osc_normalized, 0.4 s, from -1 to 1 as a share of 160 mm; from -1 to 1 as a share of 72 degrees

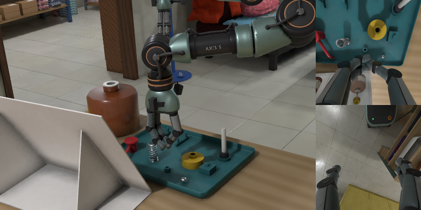R 486 -201 200, 0 0 -100, 0 100 0, 126, tips 0 -75 146, 12 74 147, -12 74 147. L 409 461 94, -2 -1 -100, -87 49 1, 0, tips 0 5 144, 12 -3 146, -12 -3 145. Base. Camera 238 1530 645, 16 -91 -38, -99 -14 -7

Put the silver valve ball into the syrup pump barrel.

[0.003, -0.002, 0.000, 0.000, 0.000, 0.000, -1.00, 0.000, 0.000, 0.000, 0.000, 0.000, 0.000, 0.000, 0.000, 0.000, -0.209, 0.198, -0.083, 0.004, -0.008, 0.000, 0.56, 0.000, 0.130, 0.023, 0.000, -0.131, 0.013, 0.000, -0.123, 0.019, 0.000, 0.000, 0.000]
